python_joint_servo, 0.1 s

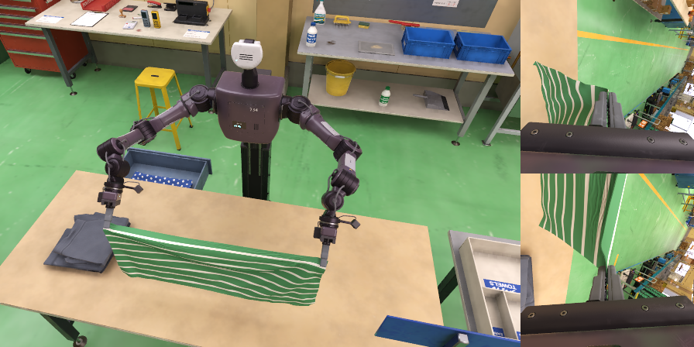R joints 64 48 -32 72 -64 -35 151, 740 -387 1177, 76 -1 -64, 61 33 72, 2. L joints 74 51 -48 69 -60 -26 -5, 750 386 1178, 76 -1 -65, 65 0 76, 2. Torso joints 796. Base. Camera 1377 275 2217, -69 -12 -72, -18 98 1
right.servo_j([1.125, 0.831, -0.554, 1.252, -1.112, -0.617, 2.642])
right.gripper.move(0.002)
left.servo_j([1.286, 0.887, -0.833, 1.198, -1.047, -0.451, -0.085])
left.gripper.move(0.002)
torso.move(0.796)
base.move(0.000, 0.000, 0.000)

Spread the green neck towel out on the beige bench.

right.servo_j([1.125, 0.832, -0.554, 1.253, -1.111, -0.618, 2.643])
right.gripper.move(0.000)
left.servo_j([1.286, 0.887, -0.833, 1.199, -1.047, -0.451, -0.085])
left.gripper.move(0.000)
